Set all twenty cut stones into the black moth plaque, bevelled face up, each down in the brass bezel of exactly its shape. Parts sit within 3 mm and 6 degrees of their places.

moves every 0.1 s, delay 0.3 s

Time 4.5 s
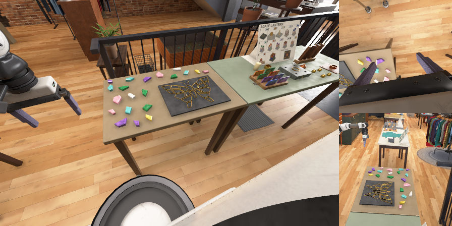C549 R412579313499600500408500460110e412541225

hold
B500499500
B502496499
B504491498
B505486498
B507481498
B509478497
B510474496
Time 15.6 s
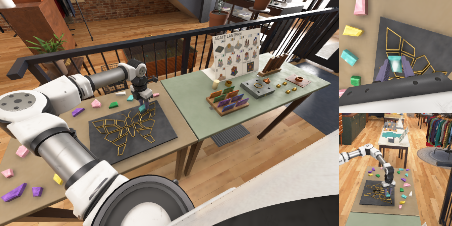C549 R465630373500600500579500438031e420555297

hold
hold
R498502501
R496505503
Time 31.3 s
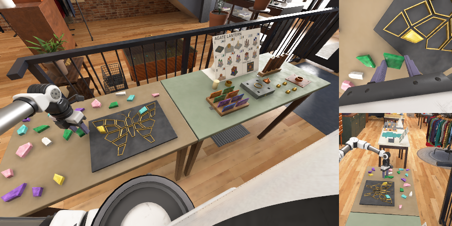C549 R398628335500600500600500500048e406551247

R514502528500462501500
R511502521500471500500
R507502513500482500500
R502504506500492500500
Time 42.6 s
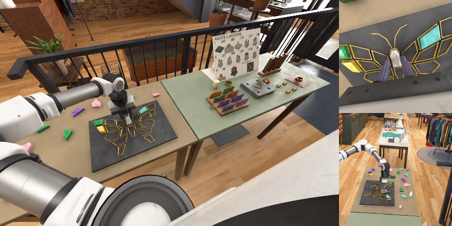C549 R444631355499600500590501544030e410551274

R476496527500465500500
R475499528500463500500
R475500529500463500500
R474500528500463501500
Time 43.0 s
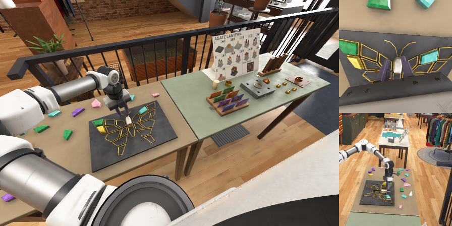C549 R436629363500600500565500576042e412550279

R474500528500463501500
R474502528501463501500
R476504528501464501500
R477506526500467501500
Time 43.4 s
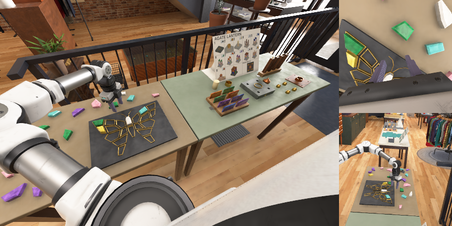C549 R425629375500600499515501599053e415552288

R483506519500475500500
R490505512501484500500
R495505506501493501500
R498505502
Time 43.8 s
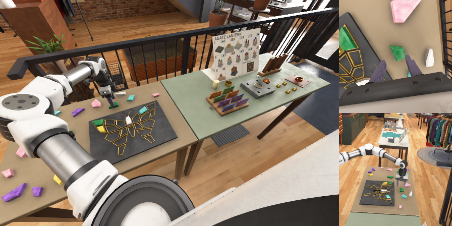C549 R416631386501600499468501595053e420556298

R499504500
R500502499500500500500
hold
hold
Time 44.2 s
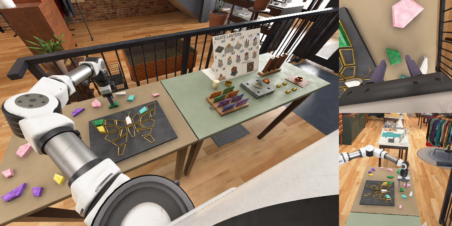C549 R414633387500600500462500593053e421558299

R501506499
R501513498
R501515498
R500512499
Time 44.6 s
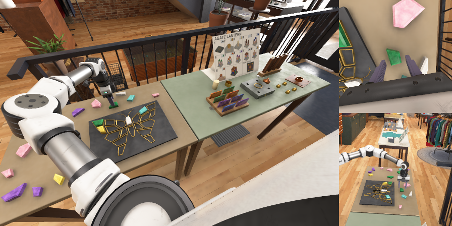C549 R414634387500600500462500593053e420558299

R500506500
hold
hold
R500500500500500500469
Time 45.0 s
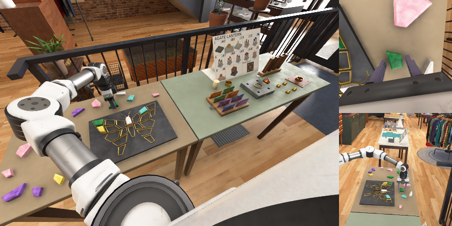C549 R415639387500600500462500593053e420560299

hold
hold
hold
hold
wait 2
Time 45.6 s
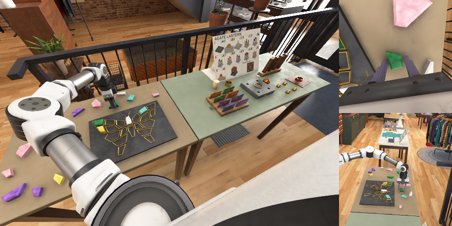C549 R415639387500600500462500593034e420560299

hold
R500492500
R500483500500501500500
R504477499500505500500
R509478499500512500500
R516483499500524500500
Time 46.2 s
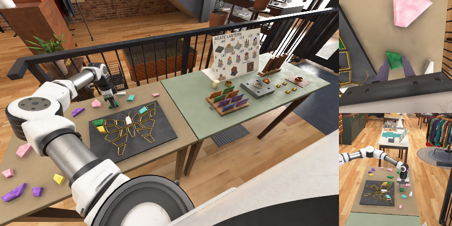C549 R415637387500600500462500593034e420558298

R523489498499534500500
R527495497500539499500
R528498497500541499500
R528499497500542500500
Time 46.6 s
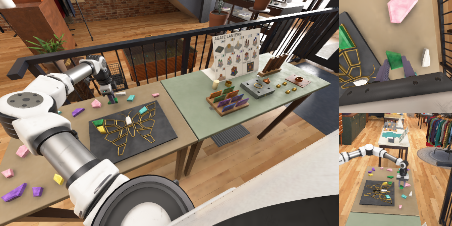C549 R420629386500600500488500599034e420554297

R529500498500542500500
R528500498500541499500
R528500497500541499500
R528500497500542500500
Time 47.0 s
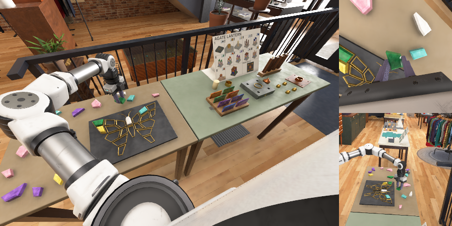C549 R432628385500600500547500588034e420554297

R529500497500542500500
R529500497500542500500
R529500497500542500500
R528500498500542500500
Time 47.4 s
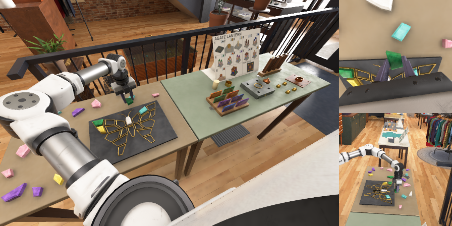C549 R444628384500600500589500545034e421555298

R528500498499541499500
R528500497499541499500
R528500497500542500500
R528501497500541500500
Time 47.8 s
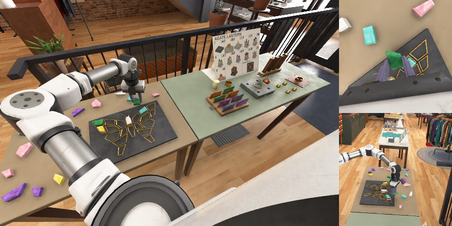C549 R456628383500600500599500484034e422557301

R526502498500538499500
R520502498500529499500
R512502499500518500500
R505504499500508500500
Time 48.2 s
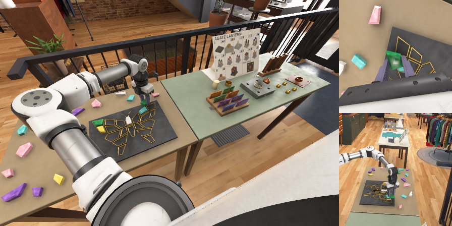C549 R468628382500600500572500430034e424559304

R502507499
R500507500
R500505500
R500502500
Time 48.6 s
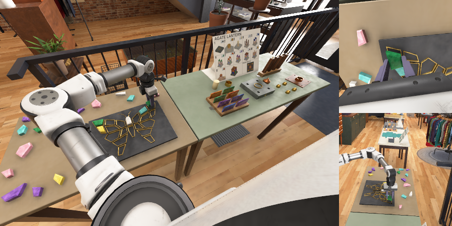C549 R472630381500600500554500416034e425560305

hold
hold
R500504500
R499509500500501500500
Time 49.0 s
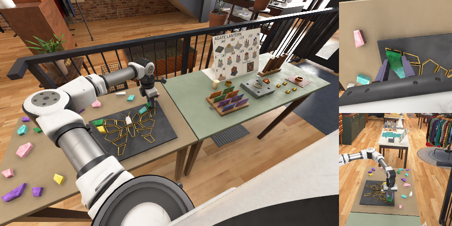C549 R472632381500600500554500416034e425561306

R499511500
R500510500
R500507500
hold
R500502500
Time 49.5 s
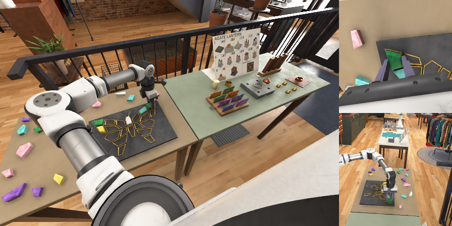C549 R472635381500600500553500415034e425563306

hold
R500502500500500500510
R500502500500500500507
hold
hold
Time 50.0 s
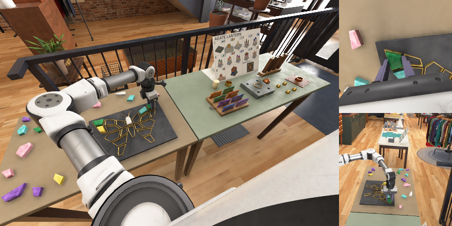C549 R472636381500600500553500415034e425563306

hold
hold
hold
hold
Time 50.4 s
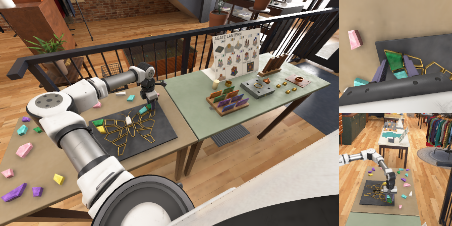C549 R472636381500600500553500415041e425563306

R500491500
R500482501
R501484507500502500500
R502492515500505500500
R504495529500511500500
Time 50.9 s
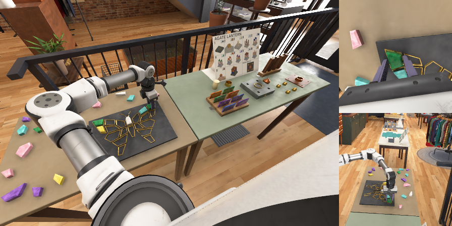C549 R472633381500600500553500415041e425561306

R505495541500516500500
R507499547500518500500
R507505546500517501500
R505507534501513501500
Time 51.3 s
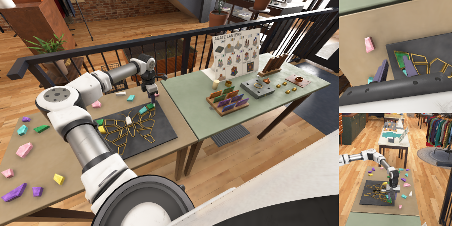C549 R474629393500600500540500408041e432562313

R503506521501509500500
R500505510
R500506504
hold
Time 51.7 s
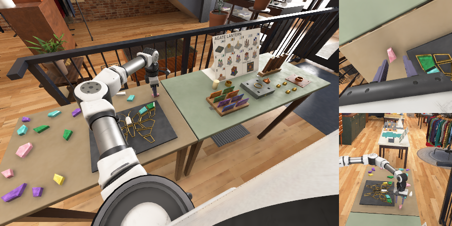C549 R476632407500600500521500402041e444567323

hold
hold
R499507499500502500500
R498513499500503500500
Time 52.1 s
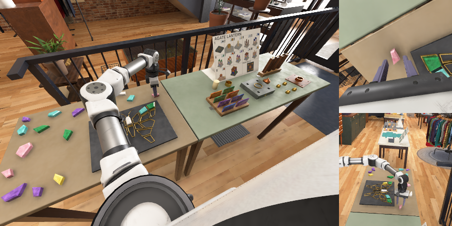C549 R476633408500600500521500402041e445568324

R499515499
R500511499
R500506499
hold
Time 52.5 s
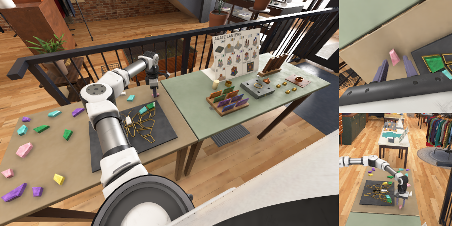C549 R475637408500600500518500402041e445570324

hold
R500500500500500500471
hold
hold
hold
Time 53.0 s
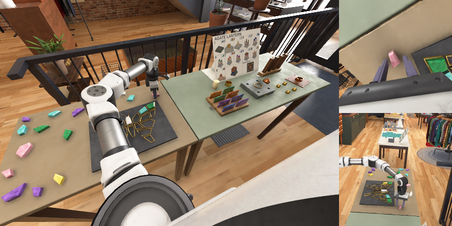C549 R475639408500600500518500402041e444571324

hold
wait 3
R500492500
R500483499500501500500
R497477493500504500500
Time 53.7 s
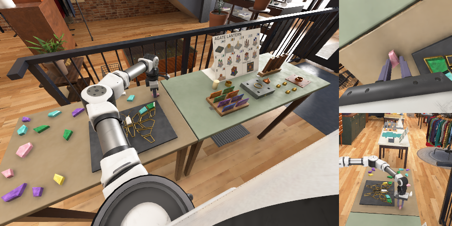C549 R475639408500600500518500402023e444571324

R494477484500509500500
R489483467500518500500
R484489453499527500500
R480495445499531500500
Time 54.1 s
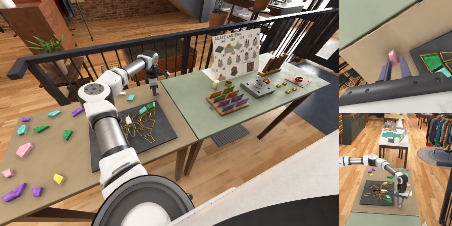C549 R475632406500600501514501401023e441566321

R480498443499532499500
R480500441499533499500
R480500441499533500500
R480500442499533500500
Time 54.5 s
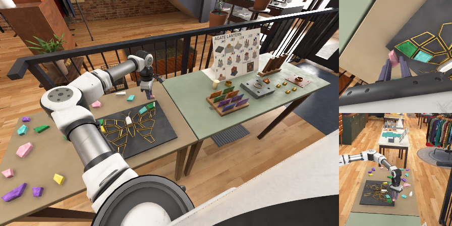C549 R468628386500600501475501403023e423562304

R480500442499533500500
R480500442499533499500
R480500442499533499500
R480501442499533500500
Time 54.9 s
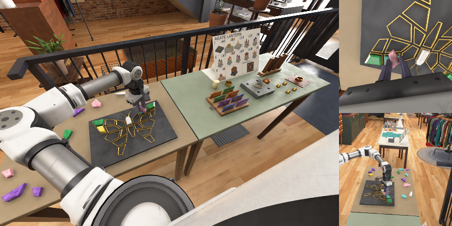C549 R459628361500600501433500426023e410561282

R480501442499533500500
R481501443500532499500e494508435
R482502447500530499500e499509438
R486502460499523500500e501506452
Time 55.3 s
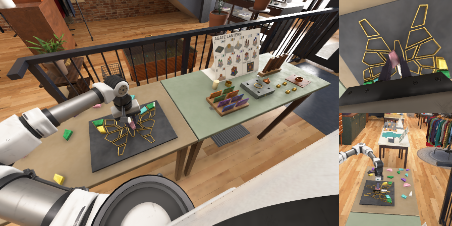C549 R451628336500600501406500466023e404561256

R491502476499514500500
R496505489499507500500
R499508496
R500507500
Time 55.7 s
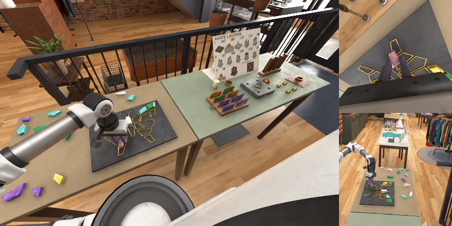C549 R444628317500600500400500504023e404564235

R500505501
hold
hold
R500500500
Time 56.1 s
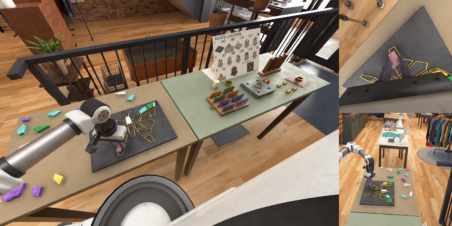C549 R444631315500600500400500508023e404565235

hold
R500501500
R499505500
R499509499
R500511499
R500511500
